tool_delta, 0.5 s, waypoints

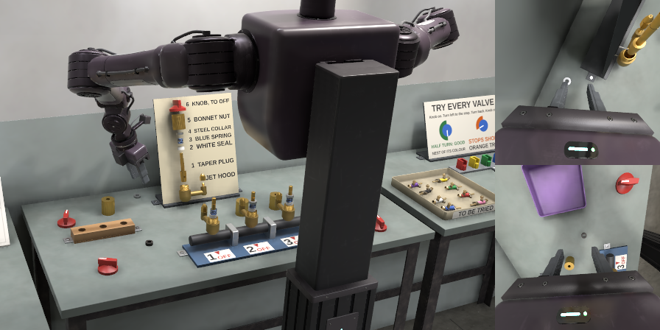R 253 740 1771, 0 100 0, 34 0 -94, 54. L -257 817 1763, 26 93 27, 73 -1 -68, 37. Base. Camera 896, 2 40 92, 100 -6 0

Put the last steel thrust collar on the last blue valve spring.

R500500500 L505474522510505477500 B500500500
